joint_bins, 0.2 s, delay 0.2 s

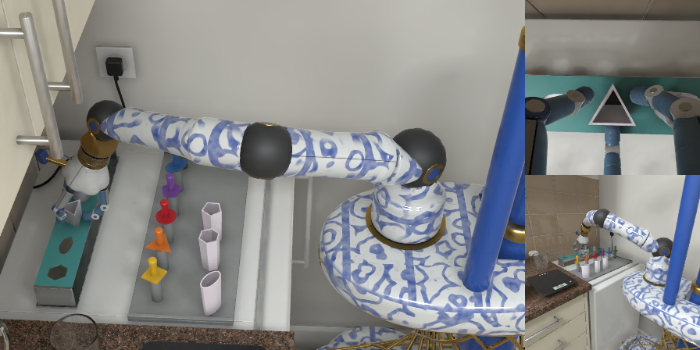R joints 146 -64 114 72 72 58 84, 731 25 934, 40 3 -92, -44 -87 -22, 45, tips 0 -31 147, 26 15 147, -27 15 147. Torso joints 523. Base. Camera 278 1158 2091, 4 -74 -68, -100 -6 0

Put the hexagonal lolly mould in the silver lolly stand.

128 129 127 127 127 129 129 88 128 128 128 128 128 128 128 128 128 128 128 128 128
